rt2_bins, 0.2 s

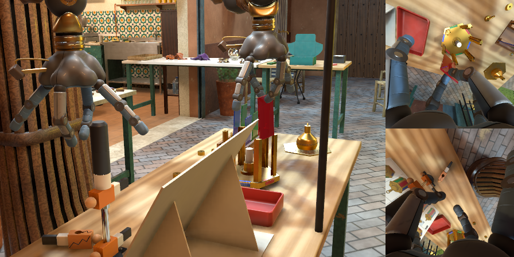R 416 -428 238, 0 0 -100, -25 97 0, 35, tips 0 -27 179, 146 0 157, 0 27 179, -146 0 158. L 692 23 264, 2 8 -100, -92 38 1, 0, tips 0 8 178, 115 0 177, 0 -9 178, -116 0 177. Base. Camera 1033 -1124 474, -43 87 -24, 90 44 -2

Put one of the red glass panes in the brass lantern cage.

0 128 128 128 128 128 128 210 128 128 128 128 128 128 128 128 128 128 128 128 130 133 124 119 131 128 255 128 128 128 128 128 128 128 128 128 128 128 128 128 128 128
